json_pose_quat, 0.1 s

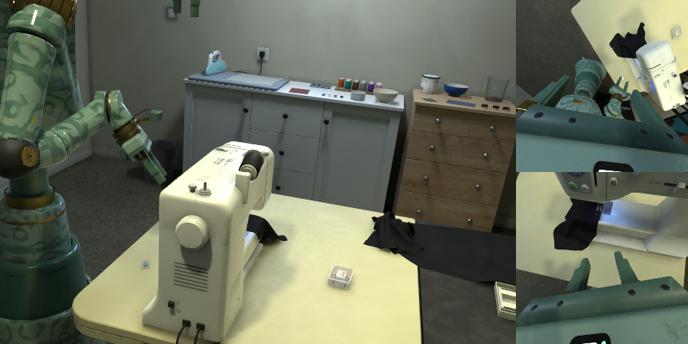R 279 -255 215, 52 -30 -80, -38 -92 10, 45. L 404 -79 606, 0 0 -100, 0 -100 0, 110. Camera -127 -1390 679, 49 80 -34, 87 -49 8
{"right": {"position": [0.279, -0.255, 0.215], "rotation": [0.107, 0.934, -0.167, 0.298], "gripper": 0.045}, "left": {"position": [0.404, -0.079, 0.606], "rotation": [0.001, 1.000, 0.001, 0.000], "gripper": 0.110}}

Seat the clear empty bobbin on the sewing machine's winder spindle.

{"right": {"position": [0.251, -0.278, 0.171], "rotation": [0.083, 0.942, -0.165, 0.279]}, "left": {"position": [0.405, -0.079, 0.605]}}
